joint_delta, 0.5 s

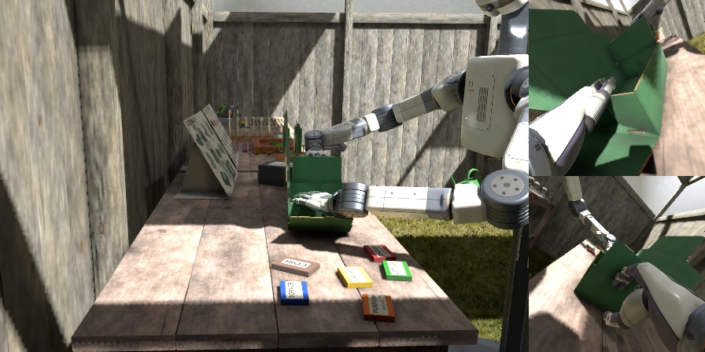R joints 52 53 -68 79 147 -58 -95, 543 -186 73, 6 57 -82, 9 82 57, 53, tips 15 13 124, 24 81 126, 7 81 125, -10 41 66, -21 39 59. L joints 38 38 -51 81 111 -41 -62, 581 90 14, 12 -48 -87, -40 78 -48, 29, tips 54 -104 74, 27 -143 97, 4 -154 102, -17 -145 97, -40 -122 85. Torso joints 660. Base. Camera 788 1378 428, -4 -98 -21, -100 4 0

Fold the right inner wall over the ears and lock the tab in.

R427425624506443508544501t500501500i500501500m499501500r500500500l500500499 L488490502474510490478502t505502501i501500501m500501501l499507507 T499 B500500500
